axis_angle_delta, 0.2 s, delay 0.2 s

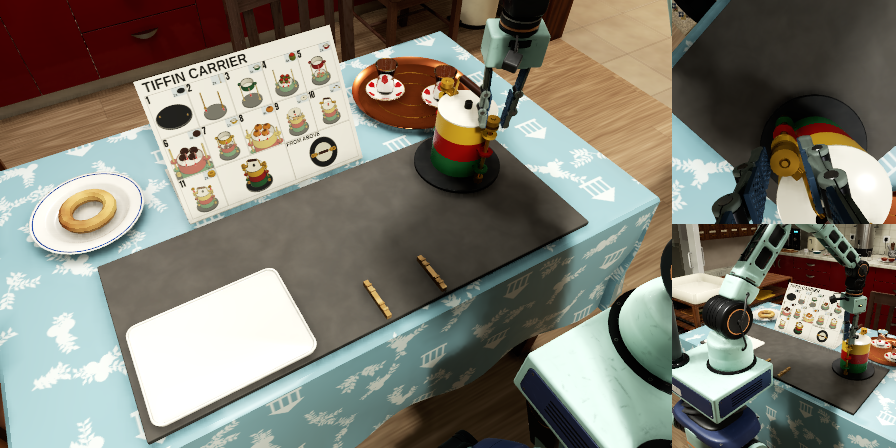R 523 -149 204, 0 0 -100, 50 87 0, 30. Base. Camera -47 483 829, 58 -29 -76, -47 -88 -2

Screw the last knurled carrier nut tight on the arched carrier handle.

position: 0.0 -0.5 0.0; rotation: 0.00 0.00 1.00 53.4; gripper: 4.1
base: 0.0 0.0 0.0
